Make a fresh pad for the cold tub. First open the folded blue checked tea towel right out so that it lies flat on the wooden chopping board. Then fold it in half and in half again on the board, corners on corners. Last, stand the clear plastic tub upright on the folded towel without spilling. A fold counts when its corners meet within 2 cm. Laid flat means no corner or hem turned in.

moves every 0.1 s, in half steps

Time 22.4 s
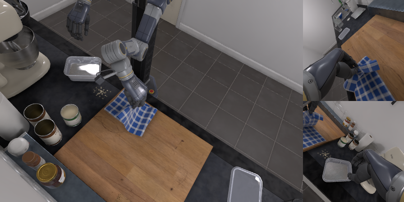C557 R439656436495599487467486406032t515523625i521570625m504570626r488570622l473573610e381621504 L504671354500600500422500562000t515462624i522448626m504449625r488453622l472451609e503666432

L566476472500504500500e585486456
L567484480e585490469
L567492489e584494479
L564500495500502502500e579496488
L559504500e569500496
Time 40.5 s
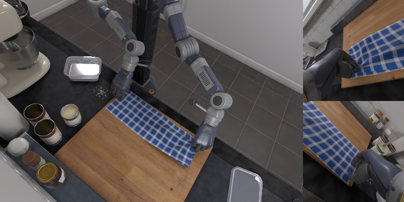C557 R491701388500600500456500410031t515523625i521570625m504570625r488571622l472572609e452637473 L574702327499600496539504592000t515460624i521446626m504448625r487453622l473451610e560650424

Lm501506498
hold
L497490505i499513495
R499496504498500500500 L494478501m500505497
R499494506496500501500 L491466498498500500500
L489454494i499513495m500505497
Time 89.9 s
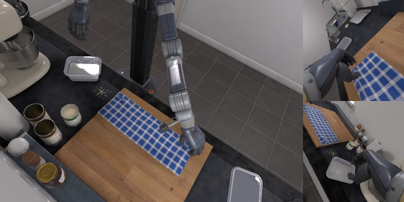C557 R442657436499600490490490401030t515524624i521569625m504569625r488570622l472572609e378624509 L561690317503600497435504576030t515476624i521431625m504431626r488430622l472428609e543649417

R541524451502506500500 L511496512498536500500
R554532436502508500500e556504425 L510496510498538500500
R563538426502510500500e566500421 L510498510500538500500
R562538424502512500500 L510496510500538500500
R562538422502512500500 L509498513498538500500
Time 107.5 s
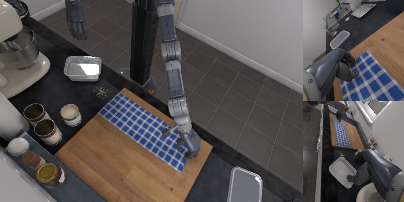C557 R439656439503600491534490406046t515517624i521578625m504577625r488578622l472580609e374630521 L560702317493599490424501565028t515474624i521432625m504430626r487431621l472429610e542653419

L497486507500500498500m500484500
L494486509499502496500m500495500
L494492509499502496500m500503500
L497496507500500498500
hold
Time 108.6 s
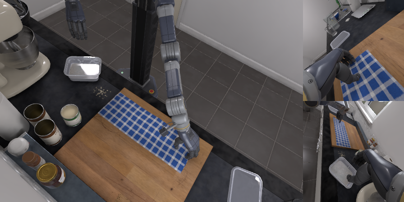C557 R439656439503600491534490406046t515517624i521578625m504577625r488578622l472580609e373630521 L559702318495599490425503566044t515483624i521424625m504424625r487424622l473422610e542655420

L501506504
hold
hold
Lt499496500i500504500m500504500r500505500l500502500
Lt500489500i500511500m500510500r500506500l500510500
Lt500489499i500505500m500503500l500505500
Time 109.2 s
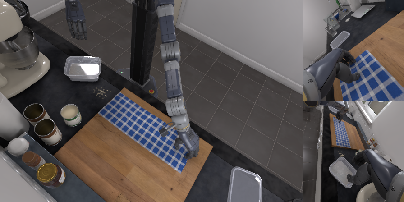C557 R439656440503599491534490406046t515517624i521578625m504577625r488578622l472580609e374630521 L559702317496599489425504566037t515480624i521428625m504427625r487427622l473425610e542655420

Lt502477495i500510498m500505499r500505500l500505500
Lt503470489i500514495m500508497r500506500l500504500
Lt502474491
Li499510497m500508498r500505500l500505500
Lt500493498i499507499m500505500r500505500l500504500
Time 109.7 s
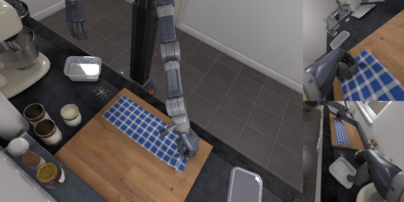C557 R439656440503600491534490406046t515517624i521578625m504577625r488578622l472580609e374630521 L559702317496599490425504566000t517454618i521439623m504439622r487435622l473434610e542655420

Lt500496499i499507499r500505500l500505500
Lt500500501i500505500m500501502r501505499
Lt500502502i500504500r501505499l500504500
Lt499505503i500502500r500505500
Lt499506503r500504500l500503500
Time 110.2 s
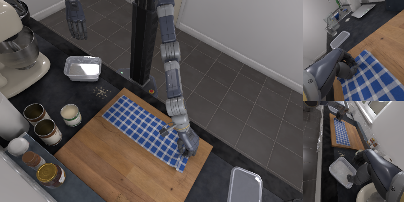C557 R439656440503600491534490406046t515517624i521578625m504577625r488578622l472580609e374630521 L559702317496599490425504566002t516458621i520441624m504441624r487441622l472439610e542655420

Lt499506502i501500500r500503500l500503500
Lt499505502m500499501
Li500499501r500502500
Lt500503501
Li500499501
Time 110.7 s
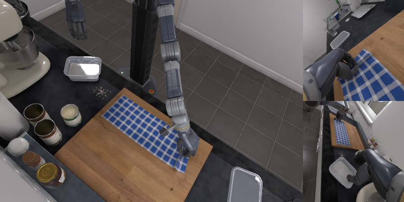C557 R439656440503600491534490406046t515517624i521578625m504577625r488578622l472580609e374630521 L559702317496599490425504566007t515463623i521440625m504441624r487443622l472442610e542655420

Lr500502500l500501500
Lt500502501
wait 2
Lt500499500i500501500m500500501
Lt501490497i500506498m500502500
Lt502480492i499511496m500505498l500501500
Lt503473487i499515494m500508497r500502499
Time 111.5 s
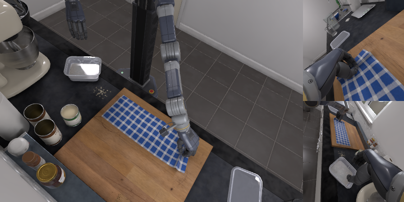C557 R439656440503600491534490406046t515517624i521578625m504577625r488578622l472580609e374630521 L559702317496599490425504566002t516459623i521443624m504443624r487445622l472443610e542655420

hold
Lt503477489
Li499514495r500501500l500501500
Lt503477489r500502500
Li499515494m501508497l500502500
Lt503476488
hold
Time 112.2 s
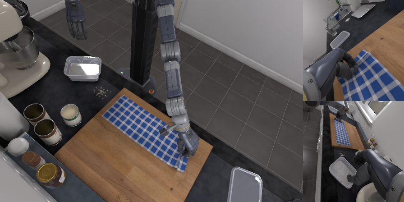C557 R439656440503599491534490406046t515517624i521578625m504577625r488578622l472580609e374630521 L559702318496599490425504566000t516458622i520443625m505443624r487447622l472446610e542655420

hold
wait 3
L495486507502500500500
L490466510504500499500
L486446511504500497500r500501500
L484436513505500497500
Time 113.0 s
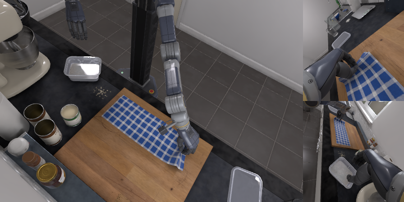C557 R439656439503600491534490406046t515517624i521578625m504577625r488578622l472580609e374630521 L558698318496600492425503566000t516458622i520443625m505443625r487447622l472446610e542655420

L486442513506500499500
L490458510504500499500
L495476505
hold
hold
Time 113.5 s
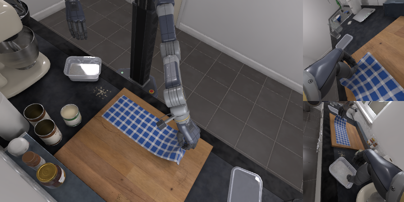C557 R439656439503600491534490406046t515517624i521578625m504577625r488578622l472580609e373630521 L555687320498600495425502566000t516458622i520443625m505443625r487448622l472446610e541652419

hold
L499498504
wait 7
L488484513t503477489m500508497
L476470521t503479490i500513495m500507497
L459454531t502480491
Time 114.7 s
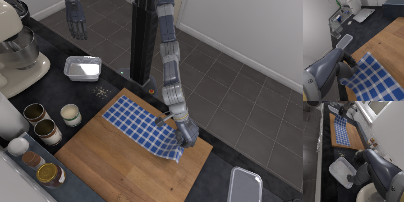C557 R439656439503600491534490406046t515517624i521578625m504577625r488578622l472580609e374630521 L554686321498600495425502566000t516458622i521443625m505443625r487448622l472446610e541654419

L445444542m500507497r500501500
L433444550502498500500t502481492i499512496
L425450554504496499500
L420462557506494499500l500501500
L418474559508492498500r500501500e469504500
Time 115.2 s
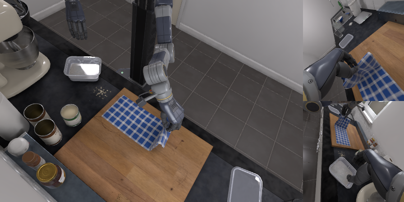C557 R439656440503600491534490406046t515517624i521578625m504577625r488578622l472580609e374630521 L535672334498600496423501564000t516458623i522444625m504443625r487448622l472446610e535658421

L416488560507492496500
L418502559505494497500
L420518559
L424532556t502481492
L427546555
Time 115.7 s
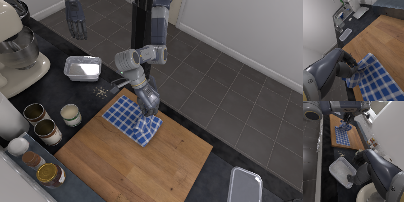C557 R439656440503600491534490406046t515517624i521578625m504577625r488578622l472580609e374630521 L513675350500600499420501561000t516458623i522444625m504443625r487449622l472447610e526664424

L431554553
L438554545
L447550539
L459544531
L470542524
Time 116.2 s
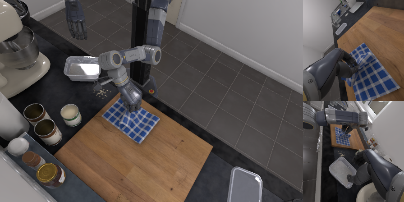C557 R439656440503599491534490406046t515517624i521578625m504577625r488578622l472580609e374630521 L497689361501600500420501561000t516458623i522444625m504443625r487449622l472447610e520673432

L477542519e496512513
L479542516502500502500
L483538516
L486530513
L493516507498500500500
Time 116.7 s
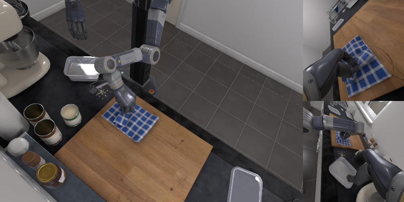C557 R439656440503599491534490406046t515517624i521578625m504577625r488578622l472580609e373630521 L492699365500600501420500560000t516458623i522444625m504443625r487449622l472447610e519676436

hold
hold
Ll500501500
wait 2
L502500502
hold
L502500502
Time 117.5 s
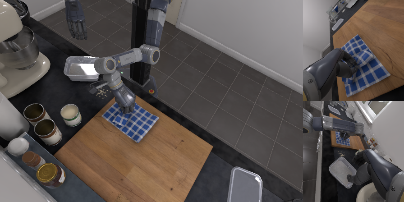C557 R439656440503599491534490406046t515517624i521578625m504577625r488578622l472580609e374630521 L492700365500600500420500560000t516459623i522444625m504443625r487449622l472448610e519677437

hold
hold
L504498499
L508498498
L507500496
L507500496
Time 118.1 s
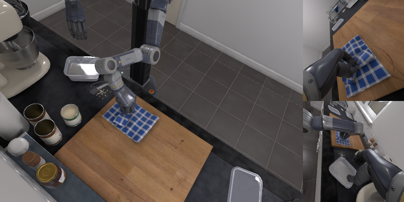C557 R439656440503599491534490406046t515517624i521578625m504577625r488578622l472580609e373630521 L493700364500600500420500561000t516459623i522444625m504443625r487449622l472448610e519677437

hold
hold
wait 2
L501500504t501484493i498510496m500506498r500499500l500498500
L497500505t500497498i499501499m500498500r500492500l498492500
L497500505t499512501i499491500m500490500r500483501l500484500
